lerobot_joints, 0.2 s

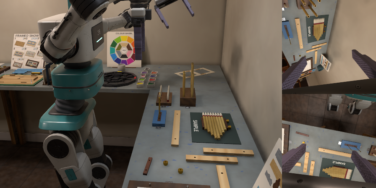R joints 133 40 -97 111 -52 98 -108, 342 -148 380, 0 0 -100, 0 100 0, 128. L joints 87 63 -44 99 -73 87 -42, 504 242 454, 44 -58 -68, 89 24 38, 128. Torso joints 395. Base. Camera 447 -1201 628, -9 92 -37, 100 9 -3
{"right_j1.pos": 132.7, "right_j2.pos": 39.9, "right_j3.pos": -96.8, "right_j4.pos": 111.4, "right_j5.pos": -52.0, "right_j6.pos": 97.6, "right_j7.pos": -107.9, "right_grip.pos": 100, "left_j1.pos": 86.6, "left_j2.pos": 62.9, "left_j3.pos": -43.9, "left_j4.pos": 98.9, "left_j5.pos": -72.9, "left_j6.pos": 86.6, "left_j7.pos": -42.1, "left_grip.pos": 100, "t1.pos": 394.8, "forward.pos": 0.0, "left.pos": 0.0, "turn_left.pos": 0.0}

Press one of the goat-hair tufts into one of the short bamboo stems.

{"right_j1.pos": 132.8, "right_j2.pos": 39.9, "right_j3.pos": -96.7, "right_j4.pos": 111.3, "right_j5.pos": -51.9, "right_j6.pos": 97.7, "right_j7.pos": -107.9, "right_grip.pos": 100, "left_j1.pos": 94.0, "left_j2.pos": 62.7, "left_j3.pos": -52.3, "left_j4.pos": 98.5, "left_j5.pos": -73.4, "left_j6.pos": 90.0, "left_j7.pos": -56.4, "left_grip.pos": 100, "t1.pos": 393.8, "forward.pos": -0.2, "left.pos": -0.1, "turn_left.pos": 0.0}
